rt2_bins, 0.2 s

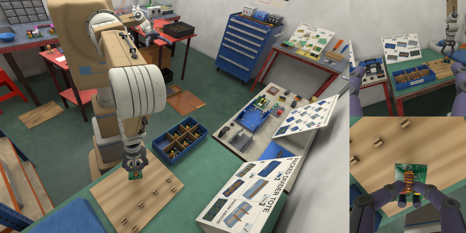R 18 -475 133, 1 -7 -100, -96 26 -3, 10, tips 0 -12 146, 0 14 146. L 348 105 386, 0 -100 -7, -100 0 -1, 126, tips 0 75 146, 0 -74 147. Base. Camera -58 -823 812, 38 59 -71, 89 -43 12

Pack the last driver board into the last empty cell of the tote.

0 157 150 128 124 130 88 255 128 128 128 128 128 128 128 128 128 128 128 128 0 128 128 128 128 128 128 128 128 128
